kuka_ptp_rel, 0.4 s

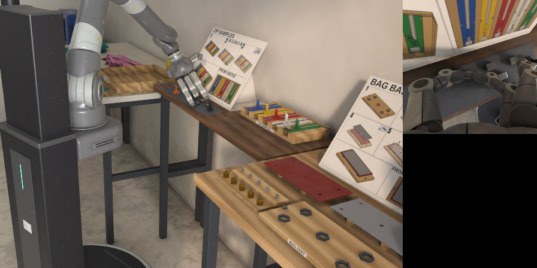R joints -41 31 -32 104 -32 47 148, 652 31 864, 28 -41 -87, -68 -72 12, 17, tips 0 -23 157, 30 106 170, 0 17 160, -30 110 168. Torso joints 620. Camera -727 -1152 1406, 72 59 -37, 65 -76 5

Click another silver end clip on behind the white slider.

PTP_REL {A1 1.18, A2 -5.98, A3 -0.40, A4 -0.19, A5 -2.73, A6 4.89, A7 -5.82}
GRIP(1.6)
SET_thumb({thumb_x 0.0, thumb_y -0.8, thumb_z 0.5})
SET_index({index_x 0.0, index_y -5.1, index_z 2.5})
SET_middle({middle_x 0.0, middle_y 0.4, middle_z 0.1})
SET_ring({ring_x 0.0, ring_y -7.4, ring_z 3.7})
